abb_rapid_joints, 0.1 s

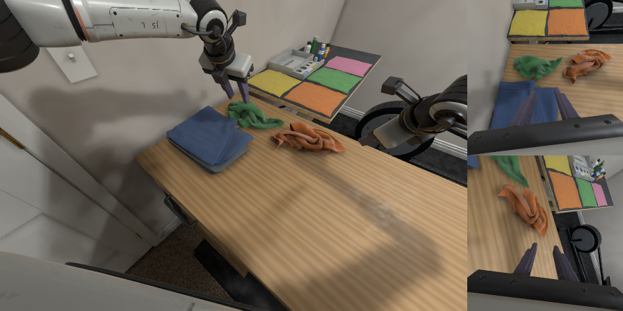R joints 79 57 -76 109 -127 78 13, 592 -304 997, 60 -11 -79, 47 -75 47, 42. L joints 111 25 -111 77 -86 57 35, 661 103 1039, 47 -16 -87, -32 -95 0, 48. Torso joints 373. Base. Head 11 49. Camera 147 16 1339, 65 13 -75, 20 -98 0
T_ROB_R: MoveAbsJ [79.1,57.5,-75.8,109.0,-127.4,78.3,13.1], vmax, fine, tool0;
T_ROB_R: g_MoveTo 42.1;
T_ROB_L: MoveAbsJ [110.6,24.5,-111.0,77.0,-85.7,57.2,35.2], vmax, fine, tool0;
T_ROB_L: g_MoveTo 48.1;
Set_torso [373.0];
Set_base [0.0,0.0,0.0];
Set_head [11.4,48.8];

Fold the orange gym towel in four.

T_ROB_R: MoveAbsJ [78.0,59.9,-76.9,109.4,-128.9,72.9,4.7], vmax, fine, tool0;
T_ROB_R: g_MoveTo 40.6;
T_ROB_L: MoveAbsJ [109.8,22.9,-111.3,76.9,-87.0,56.2,37.6], vmax, fine, tool0;
Set_base [-0.1,0.0,0.0];
Set_head [11.3,48.8];
